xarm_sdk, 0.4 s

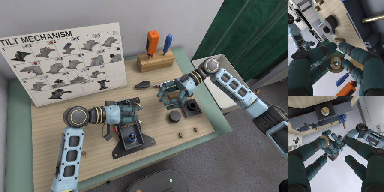R 466 -44 154, -25 90 -36, -94 -13 32, 32, tips 19 -24 131, 19 24 131, -19 24 131, -19 -24 131. L 465 80 122, -2 -90 -44, 56 35 -75, 2, tips 19 11 129, 19 -7 127, -19 -18 131, -19 18 131. Base. Camera 253 182 692, 42 -25 -87, -33 -94 11
right.set_servo_cartesian([465.9, -43.6, 154.2, 137.8, 61.3, -120.5])
right.set_gripper_position(247)
right.move_thumb(18.5, -24.2, 131.2)
right.move_index(18.6, 24.4, 131.2)
right.move_middle(-18.6, 24.4, 131.3)
right.move_ring(-18.6, -24.4, 130.8)
left.set_servo_cartesian([464.6, 79.9, 121.7, -120.4, 29.8, 162.2])
left.set_gripper_position(14)
left.move_thumb(18.5, 11.5, 129.0)
left.move_index(18.6, -6.5, 127.3)
left.move_middle(-18.6, -17.7, 131.4)
left.move_ring(-18.6, 18.5, 131.2)
base.move(0.0, 0.0, 0.0)

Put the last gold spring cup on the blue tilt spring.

right.set_servo_cartesian([465.9, -43.9, 154.3, 137.9, 61.3, -120.5])
right.set_gripper_position(248)
right.move_thumb(18.5, -24.7, 131.2)
right.move_index(18.6, 24.6, 131.2)
right.move_middle(-18.6, 24.2, 131.3)
right.move_ring(-18.6, -24.2, 130.9)
left.set_servo_cartesian([449.1, 4.8, 128.8, -134.9, 61.1, 139.0])
left.set_gripper_position(11)
left.move_thumb(18.5, 11.3, 128.9)
left.move_middle(-18.6, -6.5, 127.5)
left.move_ring(-18.6, 7.6, 127.3)
base.move(0.0, -0.1, 0.0)
